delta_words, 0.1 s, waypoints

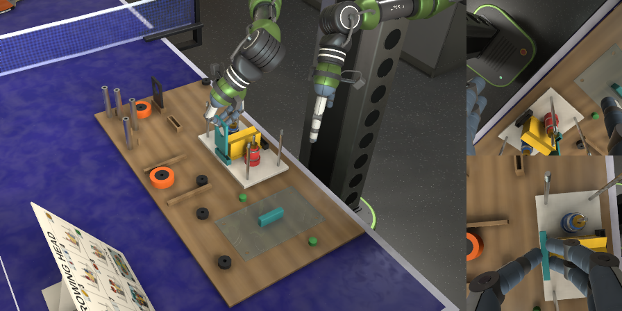R -13 758 991, -14 95 29, 84 -4 53, 2, tips 0 -9 145, 12 10 145, -12 10 146. L 225 721 960, -1 100 0, -32 0 -95, 126, tips 0 75 146, 12 -74 146, -12 -74 147. Base. Camera 901, 1 66 75, 100 -2 0

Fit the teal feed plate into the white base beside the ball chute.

R right 5 down 2 near 7 tipaway 0 close 2t500513495i500488495m500488495 L away 1t500500500i500501500m500501500 B500500500
